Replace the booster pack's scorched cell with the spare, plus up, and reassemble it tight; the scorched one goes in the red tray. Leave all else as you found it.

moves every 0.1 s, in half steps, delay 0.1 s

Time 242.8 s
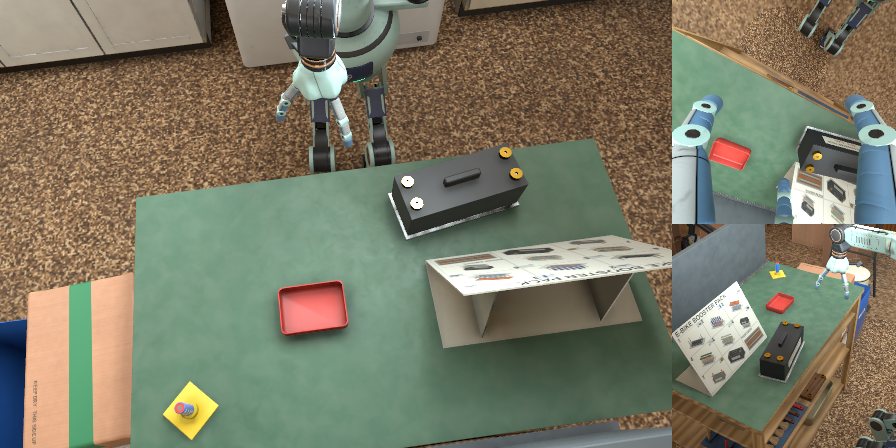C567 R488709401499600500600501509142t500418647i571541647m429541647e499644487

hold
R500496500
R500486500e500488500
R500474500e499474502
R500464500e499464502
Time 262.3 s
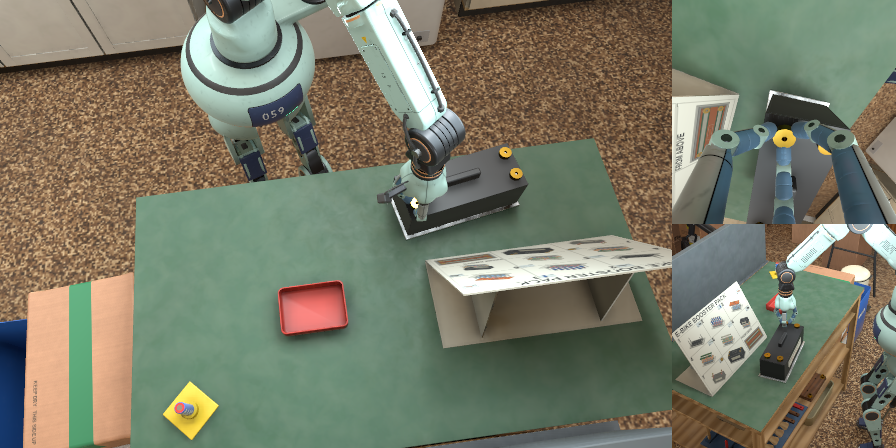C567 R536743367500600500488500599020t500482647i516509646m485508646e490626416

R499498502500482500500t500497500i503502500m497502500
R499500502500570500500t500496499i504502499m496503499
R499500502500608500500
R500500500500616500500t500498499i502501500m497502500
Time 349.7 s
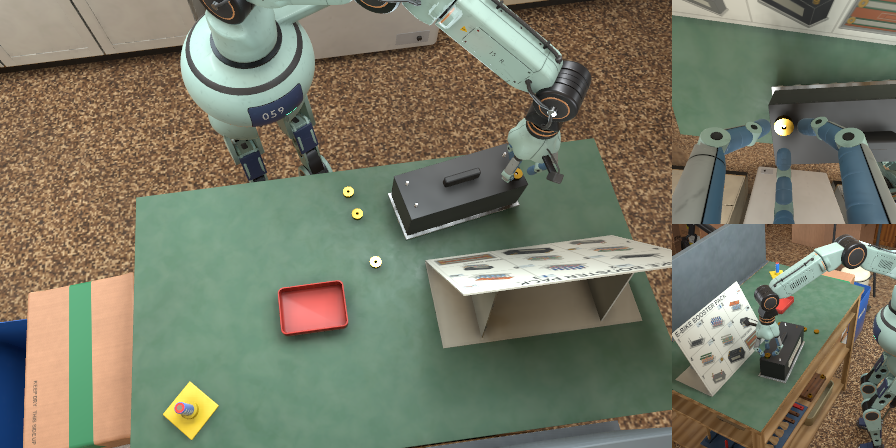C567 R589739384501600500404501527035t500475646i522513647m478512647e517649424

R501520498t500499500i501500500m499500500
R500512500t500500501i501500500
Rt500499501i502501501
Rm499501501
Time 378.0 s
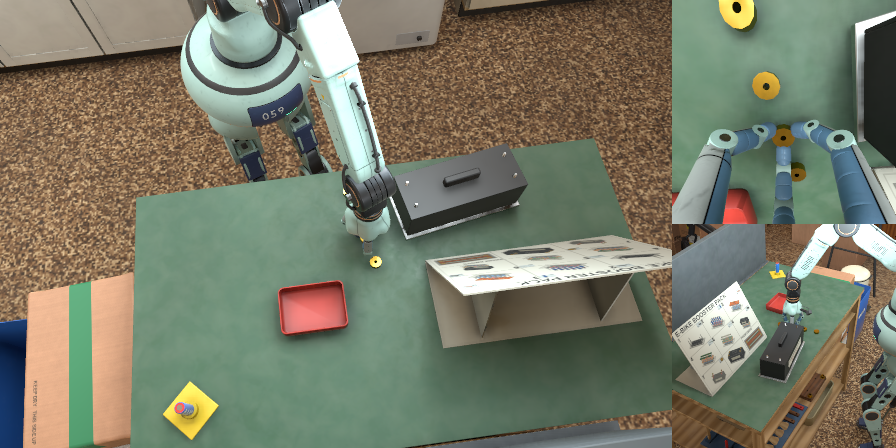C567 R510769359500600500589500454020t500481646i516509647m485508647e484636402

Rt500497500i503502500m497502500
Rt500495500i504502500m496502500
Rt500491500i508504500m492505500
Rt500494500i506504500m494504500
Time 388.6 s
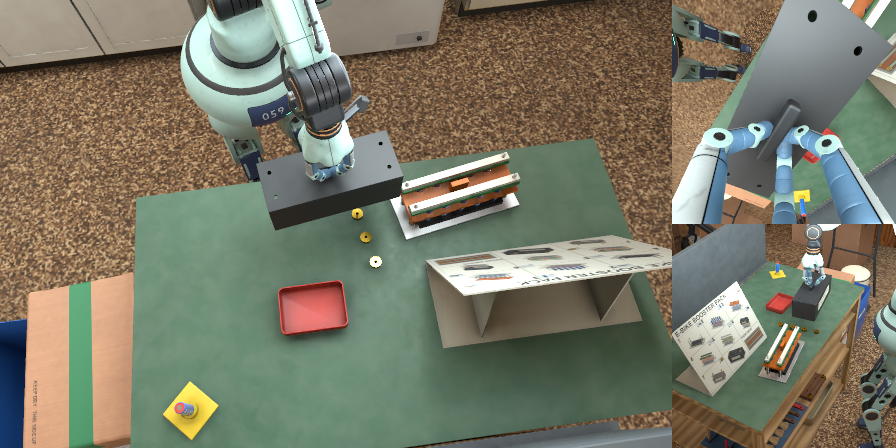C567 R484713370501600501527501404007t500478646i505504646m495504645e457603437

R372498482500502500500
R375502484500502500500
R386510485500502503500
R411534486500502503500
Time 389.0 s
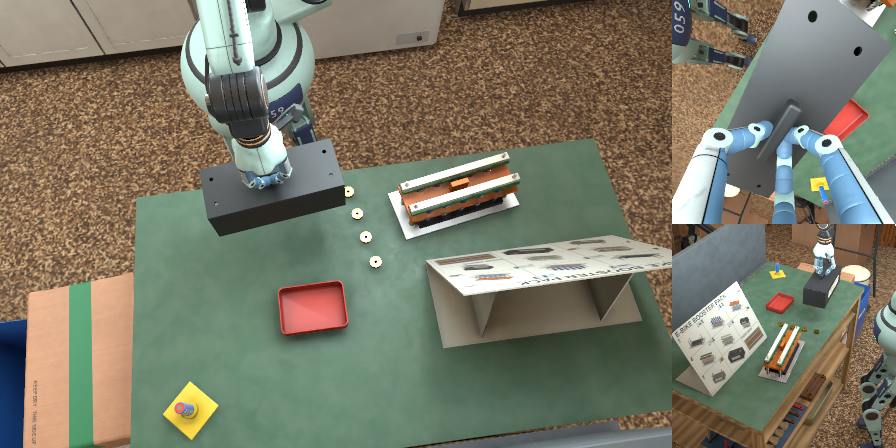C567 R457714367502600501526501403007t500478646i505504646m495504645e450602437

R440560490
R469584495
R490596497
R498586499
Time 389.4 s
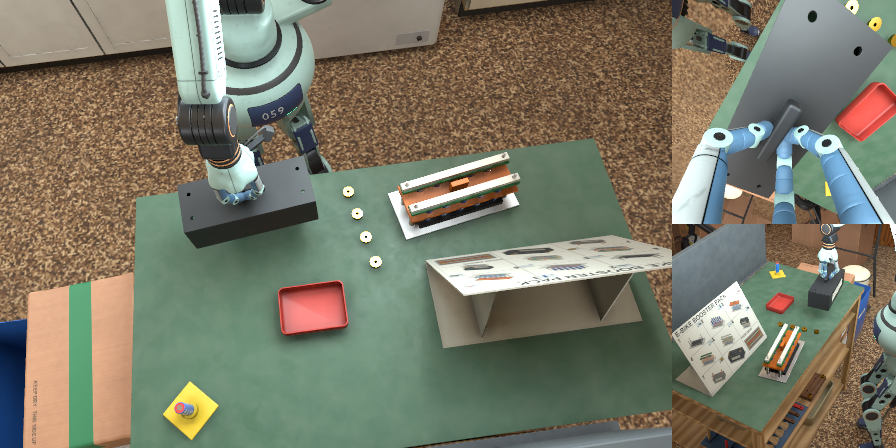C567 R449729366501600501525501403007t500478646i505504646m495504645e448605429

R500568500
R502546501
R502528501
R500518500
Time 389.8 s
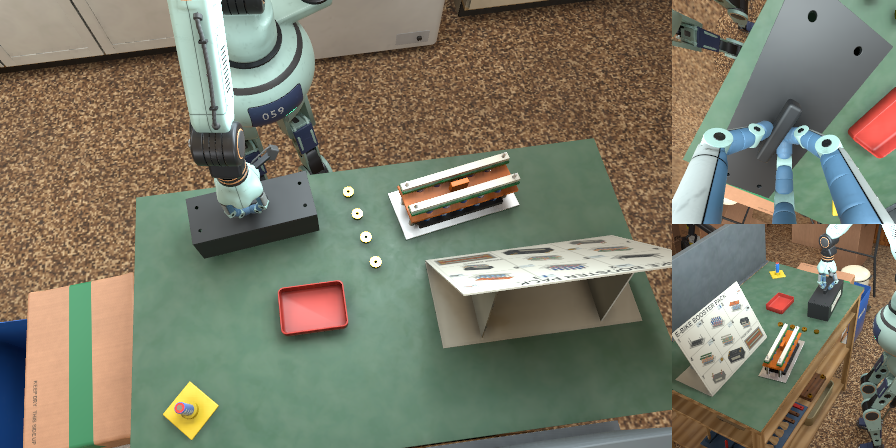C567 R449742366501600501526501403007t500478646i505504646m495504645e449611418

R500516500
hold
R500500500
hold
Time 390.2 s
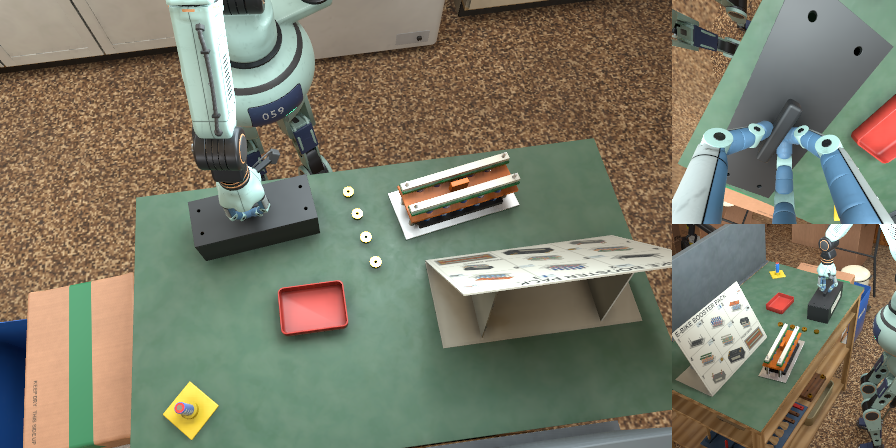C567 R449745366501600501526501403007t500478646i505504646m495504645e449612415

hold
R500500500
R500502500
hold
hold
R500498500
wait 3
R500500500t500516493i481489486m519489486
R500502500t500503499i496498498m504498498
Rt500498500i502501500m498501500
Rt500496500i504502500m496502500
Rt500492500i511505500m489505500
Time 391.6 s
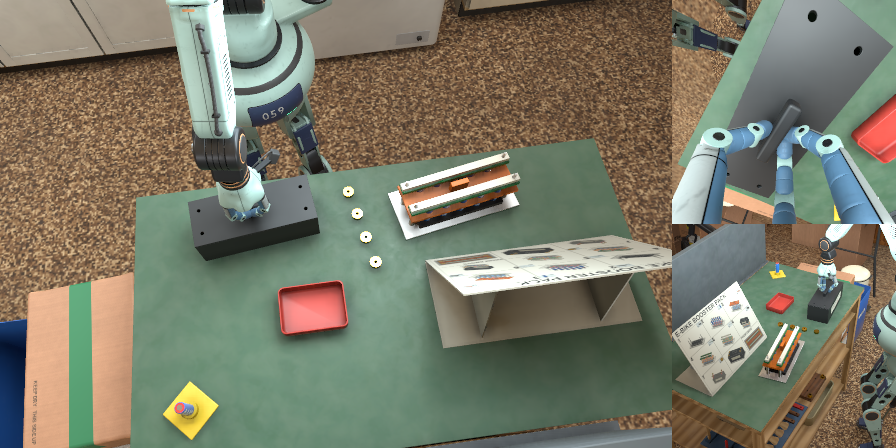C567 R449746366501600501525501403012t500475646i507505646m493505646e449612415

Rt500484500i520510500m480510500
Rt500489500i519510500m481510500
Rt500497500i513507500m487507500
Rt500506501i505503501m495503501
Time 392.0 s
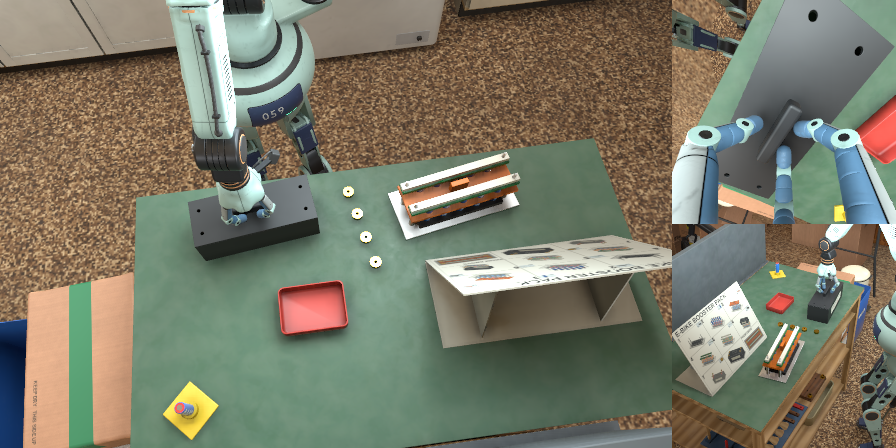C567 R449746366501600501525501403043t500463646i522512646m478512646e449612415

hold
Rt500504500
hold
hold
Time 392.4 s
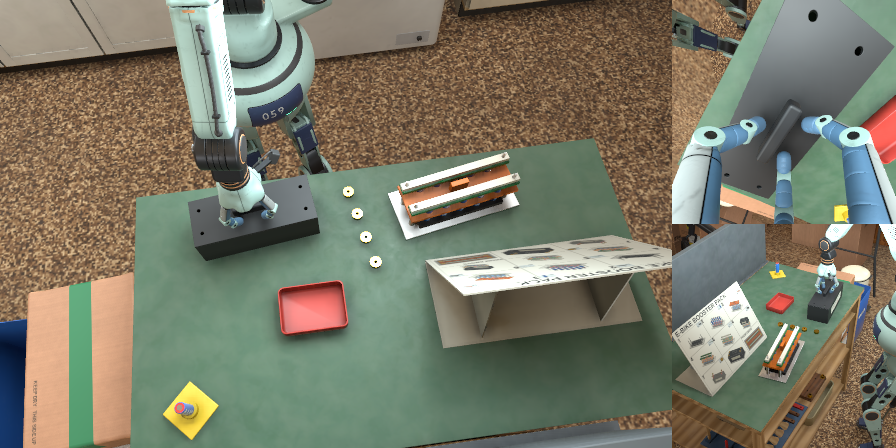C567 R449746366501600501525501403046t500469646i527515647m473515647e449612415

hold
R500494500
R500480500
R500462500500494500500
R502442501500476500500
R515438504500458500500
